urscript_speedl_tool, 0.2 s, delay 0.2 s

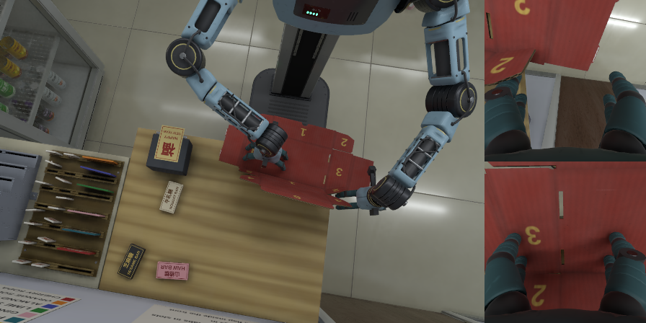R 75 1054 244, -1 100 0, 97 1 -26, 112, tips 18 -67 131, 19 66 131, -19 66 131, -19 -66 131. L 371 1028 95, 0 100 -2, 100 0 -3, 112, tips 19 66 131, 19 -66 131, -19 -66 131, -19 66 131. Base. Camera 1919, 0 98 22, 100 0 0

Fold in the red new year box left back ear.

speedl(in_tool([0.000, 0.000, 0.000, 0.00, 0.00, 0.00]), a=5) # right
rq_move(0) # right
set_thumb([-0.004, 0.005, 0.002]) # right
set_index([0.000, 0.000, 0.000]) # right
set_middle([0.000, 0.000, 0.000]) # right
set_ring([0.000, 0.000, 0.000]) # right
speedl(in_tool([0.142, -0.070, -0.019, -0.01, -0.02, -1.04]), a=5) # left
rq_move(0) # left
set_thumb([0.000, 0.000, 0.000]) # left
set_index([0.000, 0.000, 0.000]) # left
set_middle([0.000, 0.000, 0.000]) # left
set_ring([0.000, 0.000, 0.000]) # left
set_base([0.000, 0.000, 0.00])
